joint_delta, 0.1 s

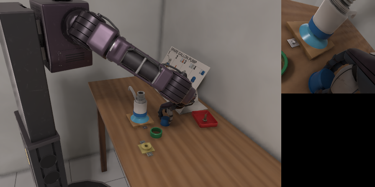R joints 50 44 -84 75 109 -49 -83, 437 -151 29, 0 0 -100, -7 100 0, 38, tips 13 13 105, 20 63 106, 5 63 105, -8 33 54, -18 33 49. Torso joints 782. Base. Camera -197 -795 637, 53 71 -47, 81 -58 3

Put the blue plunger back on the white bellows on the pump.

R536512480526513470490485t500506500i500497500m500497499r500500499l500500498 B500500500
